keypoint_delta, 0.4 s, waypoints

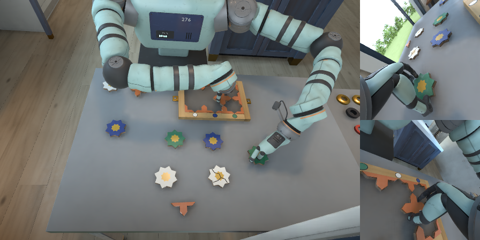R 206 596 519, 0 100 0, 70 0 71, 25, tips 13 14 105, 13 65 105, 5 36 58. L 300 615 290, 0 100 0, 77 0 64, 33, tips 13 -8 93, 13 -70 92, 5 -38 53. Base. Camera 1482, 6 83 56, 100 -7 0

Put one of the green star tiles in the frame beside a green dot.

R507476509520503521510497502t500508500i500493500m500500505 L500500500489500490512500510t500490499i501510498m500500500 B500500500
